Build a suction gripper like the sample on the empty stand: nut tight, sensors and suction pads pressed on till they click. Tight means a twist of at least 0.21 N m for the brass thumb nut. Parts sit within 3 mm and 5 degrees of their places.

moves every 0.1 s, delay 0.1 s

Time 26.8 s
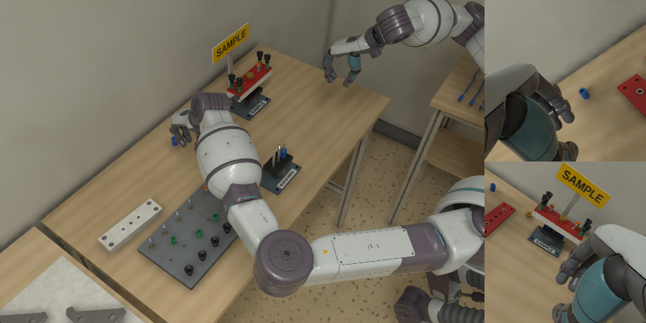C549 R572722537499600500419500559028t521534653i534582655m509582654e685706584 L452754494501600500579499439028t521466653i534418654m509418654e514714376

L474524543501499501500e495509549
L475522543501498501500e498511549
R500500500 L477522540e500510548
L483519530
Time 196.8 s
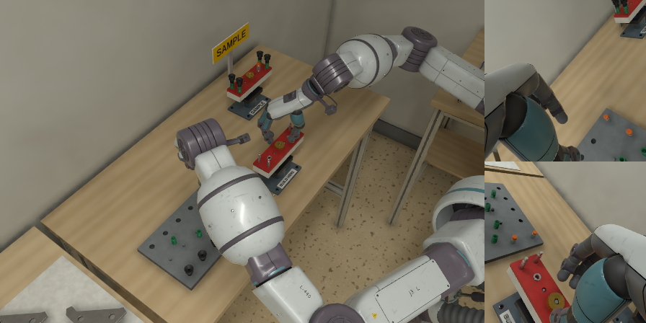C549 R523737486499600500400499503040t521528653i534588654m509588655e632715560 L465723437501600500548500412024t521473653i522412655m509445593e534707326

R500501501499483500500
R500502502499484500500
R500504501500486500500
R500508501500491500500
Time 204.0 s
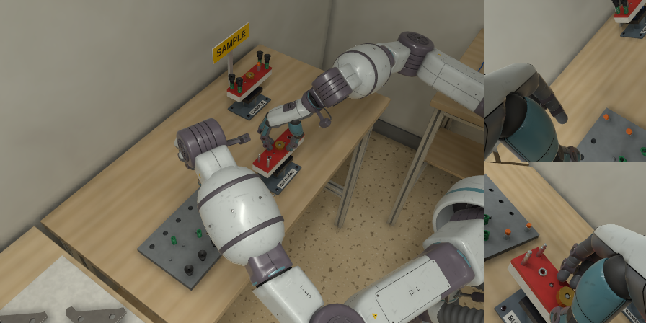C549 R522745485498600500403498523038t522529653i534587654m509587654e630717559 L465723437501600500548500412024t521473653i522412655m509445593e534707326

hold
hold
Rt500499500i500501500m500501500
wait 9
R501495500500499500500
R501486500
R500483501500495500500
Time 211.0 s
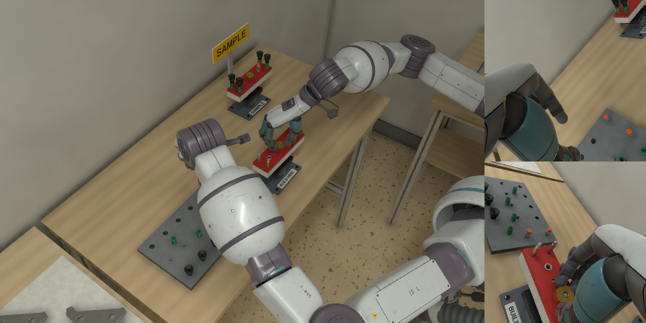C549 R523745486498600499400498499019t517538652i534576654m510578654e633721561 L465723437501600500548500412024t521473653i522412655m509445593e534707326

R499500499500511500500
Rt513529490m498482492
hold
hold
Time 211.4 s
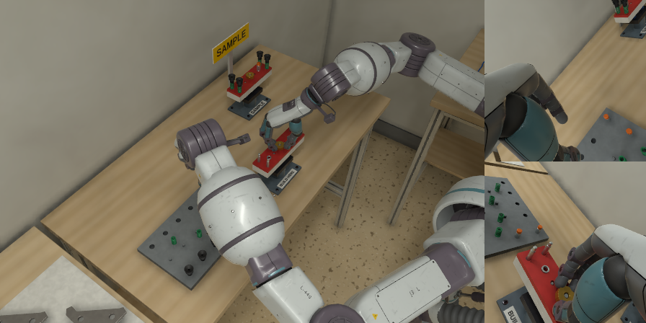C549 R523745486498600500400498508018t522538652i534574653m509578655e632719561 L465723437501600500548500412024t521473653i522412655m509445593e534707326

R500500500500506500500
R500500500500511500500
R500500500501509500500
hold
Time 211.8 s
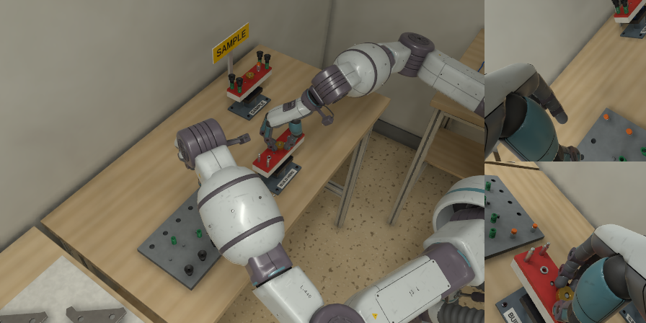C549 R523745486498600500401498517018t521538652i534574653m508579655e631718559 L465723437501600500548500412024t521473653i522412655m509445593e534707326

hold
R500500500500504500500
R500500499500506500500
R500500500500505500500
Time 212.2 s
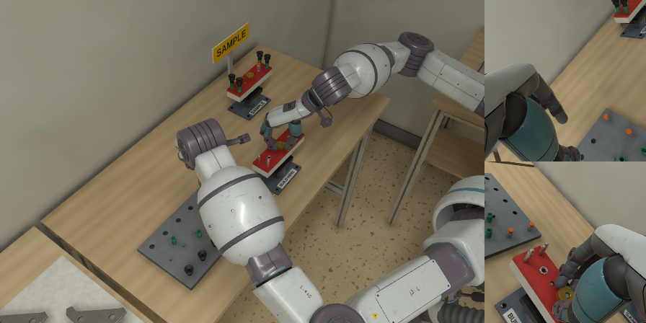C549 R523745485498600500402498521014t528541652i533572653m508579655e630718559 L465723437501600500548500412024t521473653i522412655m509445593e534707326

Rt499524491i498493497m499480491
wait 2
R500500501500500500500
Rt498524491i499493498
hold
Rt497524491
Rt498515495i499496498m501487495
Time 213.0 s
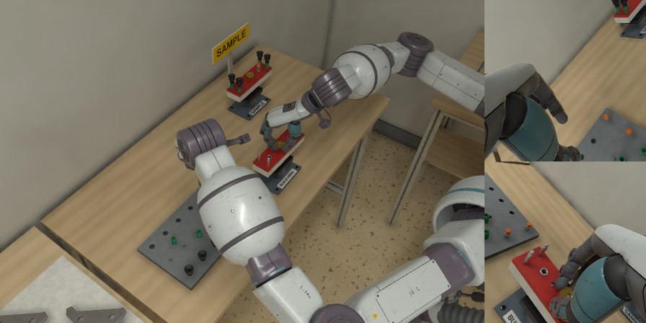C549 R522745485498600501403498523016t528540652i533573653m508580655e630718558 L465723437501600500548500412024t521473653i522412655m509445593e534707326

Rt500503499i500500499m500498499
Rt500499500i500501500m499500500
Ri500501500m499500500
Rm500501500
Rt500499500i500501500
Rt500496500i499504500m500504500
Rt497491500i500511500m501508499
Rt494490501i500513501m501506500
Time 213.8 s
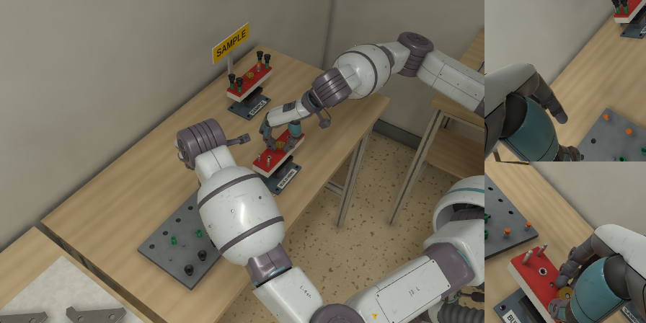C549 R522745486498600501403498523024t528536652i533577653m507583655e630718559 L465723437501600500548500412024t521473653i522412655m509445593e534707326

Rt495494501i500509502m502503500
Ri500503501m501500500
Rt499500500i500499500
hold
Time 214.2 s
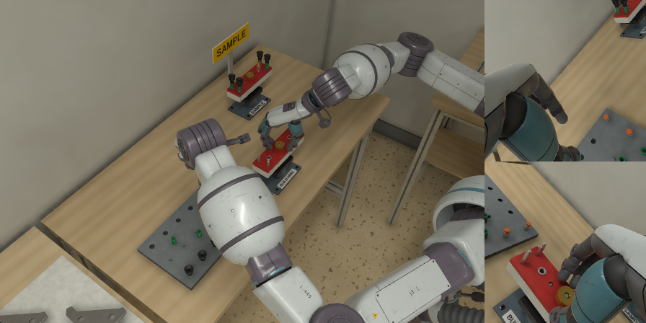C549 R523745486498600500403498523038t522529653i533587654m509588654e630718559 L465723437501600500548500412024t521473653i522412655m509445593e534707326

hold
Rt499500500
Rt499502500i500498500m500497500
R501500502t499504500i500496500m500495500
R501500503499501500500t500504500m500495500
Rt500504500i500496500m500495500
Rt500504500i500496500m500495500
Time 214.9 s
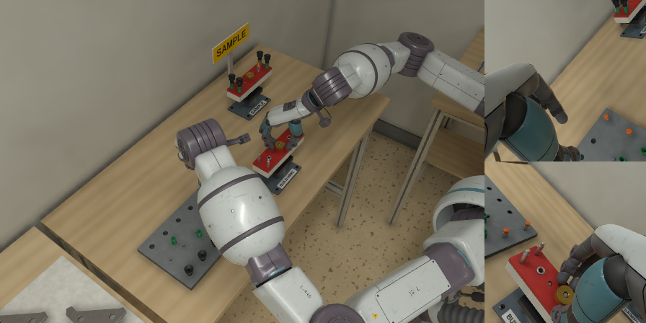C549 R523745486498600500403498524029t522533653i533583654m509582655e630718559 L465723437501600500548500412024t521473653i522412655m509445593e534707326

Rt500504500i500496500m500495500
Rt500504500i500496500m500499500
Rt500504500i500496500
Rt500502500i500499500m500498499
R500501500500498500500t501513496i499495498m500491497
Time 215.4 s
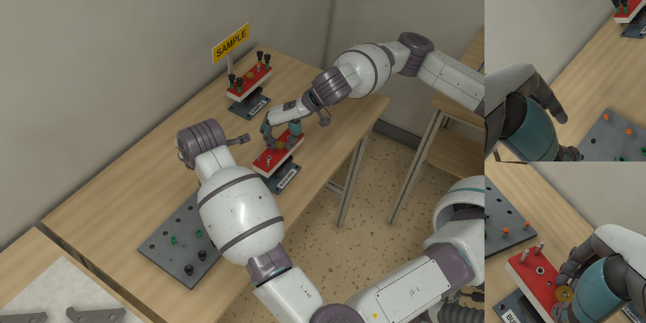C549 R523745486498600500403499524023t522536654i533579655m509580655e630718559 L465723437501600500548500412024t521473653i522412655m509445593e534707326

R500501500500496500500t502525492i499489496m499486495
R500500500500496501500t503530489i498486495m499484493
R500500500500496501500
R499500500500497500500i498486496m500484494
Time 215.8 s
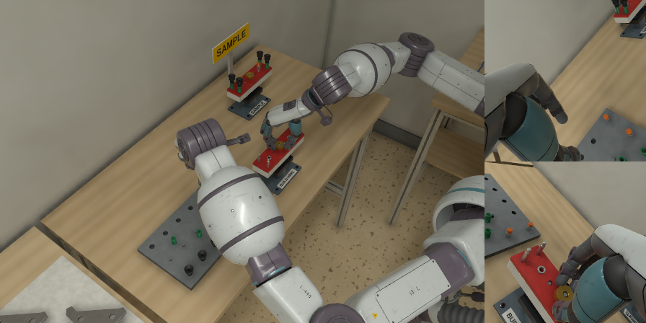C549 R523745486498600500402498518019t522538653i533578654m508578654e631719560 L465723437501600500548500412024t521473653i522412655m509445593e534707326

R499500500
hold
hold
R500500500500499500500
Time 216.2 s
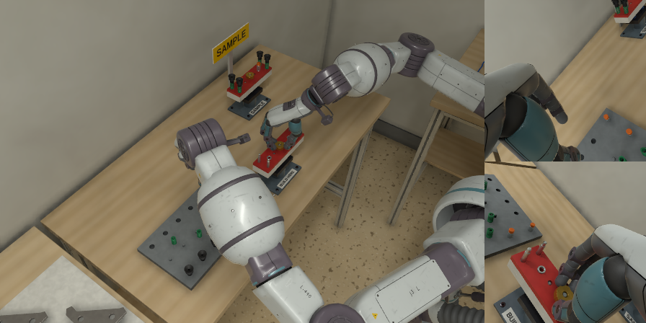C549 R523745486498600500401498517019t522538653i534577654m509578655e631719560 L465723437501600500548500412024t521473653i522412655m509445593e534707326

R500500500500497500500
R500500500500497500500
R500500500500497500500
hold
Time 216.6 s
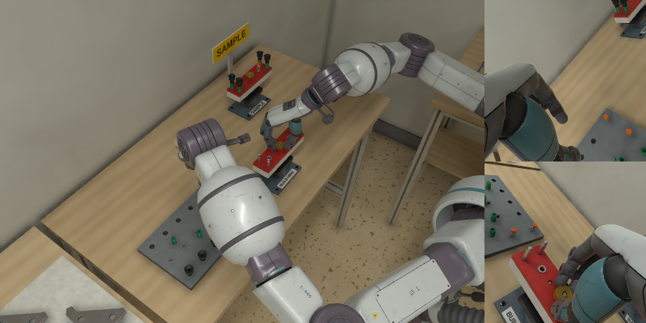C549 R523745486498600500401498513019t523538653i534577654m509577655e632720560 L465723437501600500548500412024t521473653i522412655m509445593e534707326

hold
R500500499500498500500
R500500500500497500500
R500500500500497500500
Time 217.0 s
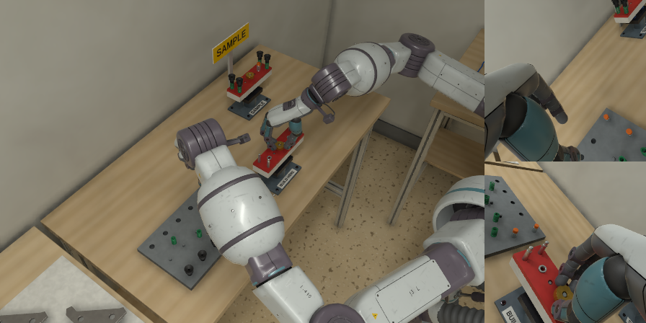C549 R523745487498600500401498510019t524538653i534577654m509577655e632720561 L465723437501600500548500412024t521473653i522412655m509445593e534707326

R500500500500498500500t500529489
hold
R500500499500499500500
hold
hold
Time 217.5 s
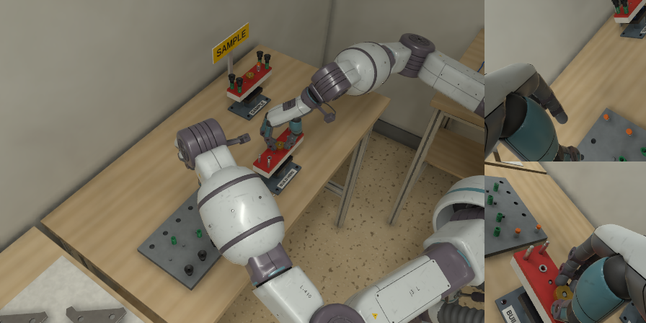C549 R523745487498600500400498508019t524538653i534578654m509577655e632720561 L465723437501600500548500412024t521473653i522412655m509445593e534707326

Rt499515496i499493498m499493497 L502507500500503500500t500495500i500505500
Rt499500500i500499500m500499500 L504516500501507500500t500494500i501506500
Rt500499500i500501500m500501500 L505527500501512500500t500494500i501506500
L507534500502515500500t500497499i500504499
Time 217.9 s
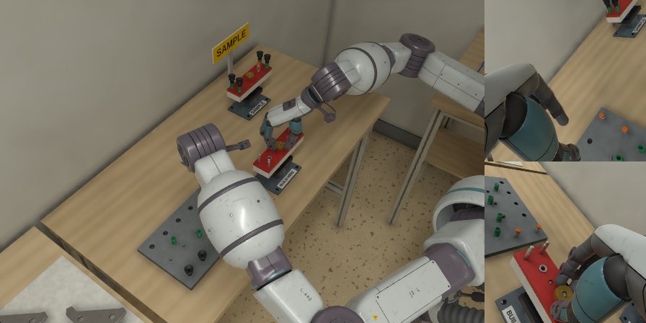C549 R523745486498600500400498508022t524536653i534579655m509578655e632720561 L467729437500600501539501408016t521467653i523418655m509445593e534709325

Rt500500499i500501500m500501500 L509539501502517500500t500491498i501510498m500500498
Rt500499500i500501500 L510541500502517500500t500498500i500501500m499500500
Rt500496500i500505500m500505500 L509540500502517500500t500497499i500503499m500501500
Rt499491500i500508500m500510499 L509540500502518500500t500503501i499495501m500500501
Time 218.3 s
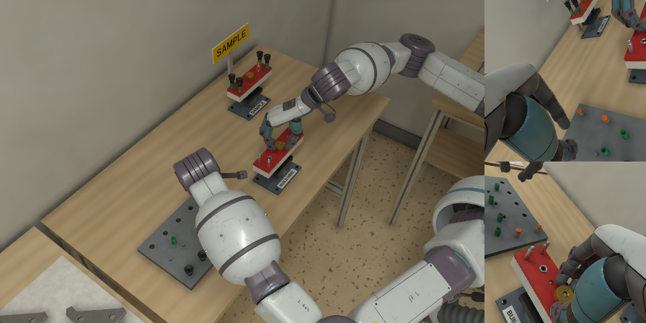C549 R523745486498600500400498508026t524534653i534581655m509581655e632720561 L471747437500600503514503401008t521463652i524423654m508446592e536714322

Rt498492500m500510499 L509540500502518499500
R500498501t498496500m500505500 L508539500502516499500
R500489501 L506532501501511500500
R503480503m500499500 L504523500500507500500
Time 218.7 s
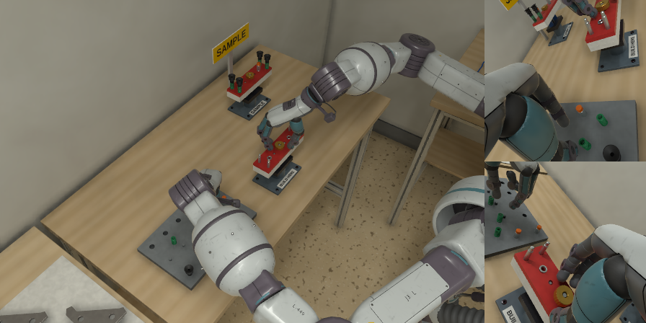C549 R523743487498600500400498508041t522527653i534588655m509590655e632719561 L474763438501600505492505400012t521465653i523419655m509445593e536716322

R514476513500501500500e514486510 L502512500
R526477526500502500500e525488518
R534481536500502499500e535493524
R537487539500502499500e539498525
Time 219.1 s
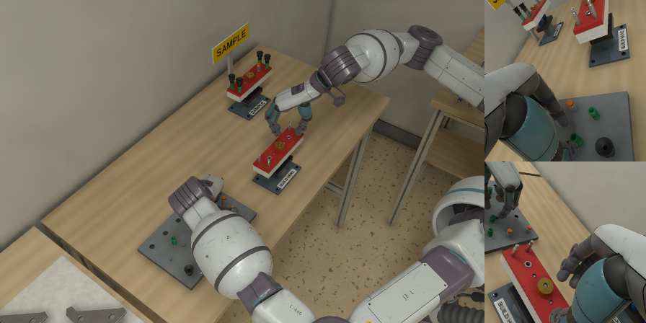C549 R532734496498600500401498510040t522527653i534588655m509589654e642715567 L475766437501600505489505401012t521465653i523419655m509445593e535716322

R537489539500502499500e541499524
R537491539500503499500e542499522
R537490539e543499520
R538489539500502498500e543499518
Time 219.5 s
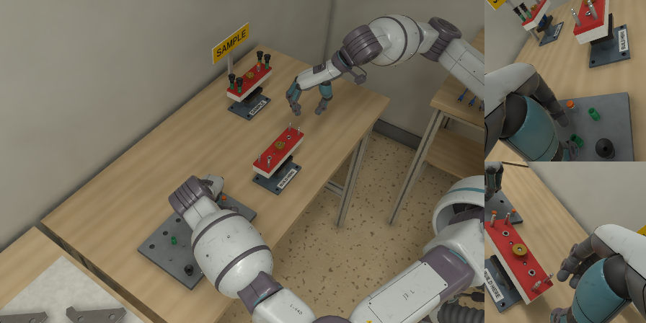C549 R548729513498600500401498514040t522527653i534588655m509589654e661715577 L475766438501600505489505401012t521465653i523419655m509445593e535716322

R538490539499503498500e544499516
R537489539500503499500e544499514
R536490539500502499500e544500512
R535490536500502498500e542500510
